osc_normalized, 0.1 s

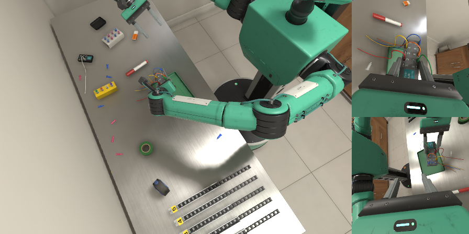R 500 -322 292, -28 66 -70, 90 -8 -43, 62. L 566 -169 132, -45 -62 -64, -88 19 44, 49. Base. Camera 782 292 988, -18 -33 -93, -82 57 -4

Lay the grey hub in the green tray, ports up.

[0.000, 0.000, 0.000, 0.000, 0.000, 0.000, -0.12, -0.033, 0.006, -0.096, 0.000, 0.000, 0.000, 0.28, 0.000, 0.000, 0.000]
